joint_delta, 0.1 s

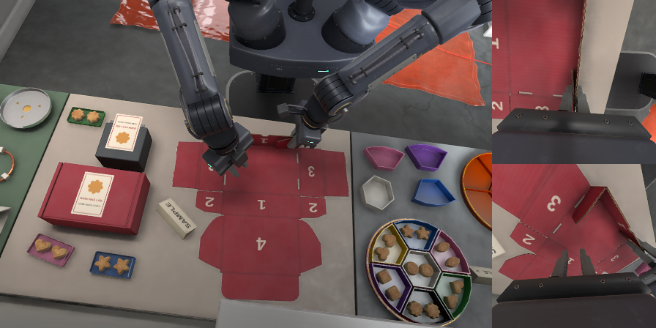R joints 26 43 29 88 -27 53 -32, 531 -209 83, 5 30 -95, -71 69 18, 22. L joints -11 56 25 98 -43 42 -30, 431 -59 39, -1 -21 -98, -100 4 0, 7. Torso joints 384. Base. Camera 860 -251 811, -42 7 -90, 2 100 7

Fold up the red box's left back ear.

R479532478444518502564478 L500501500499500501499493 B500500500
